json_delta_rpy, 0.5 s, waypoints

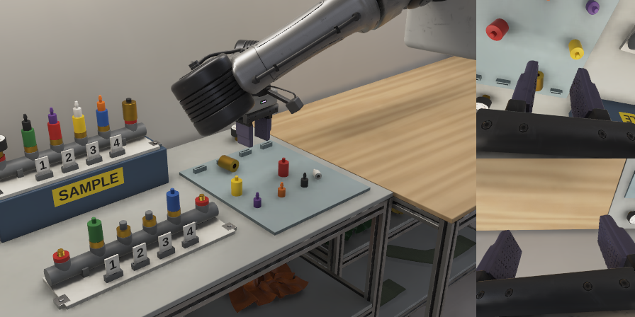R 380 -202 1057, 0 0 -100, 0 100 0, 94. L 358 247 898, 0 0 -100, 8 100 0, 41. Base. Camera -408 1152 1428, 60 -67 -44, -75 -66 -1

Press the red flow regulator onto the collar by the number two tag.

{"right": {"position": {"x": 0.1, "y": -0.4, "z": 0.2}}, "left": {"position": {"x": -7.8, "y": -94.4, "z": -53.6}, "rotation": {"roll": 0.1, "pitch": 0.0, "yaw": -4.3}}, "base": {"forward": 0.0, "left": -0.1, "turn_left": 0.0}}
